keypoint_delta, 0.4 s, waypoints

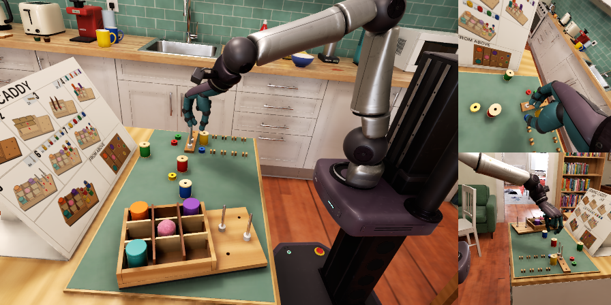R -58 333 686, 1 100 0, -75 1 66, 22, tips 15 29 125, 24 66 125, 6 66 125, -10 40 66, -21 39 59. Base. Camera 1310, 5 52 85, 100 -10 0

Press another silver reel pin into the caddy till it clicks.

R477519585507500502493499499t500500500i500500500m500500500r500500500l500500500 B500500500
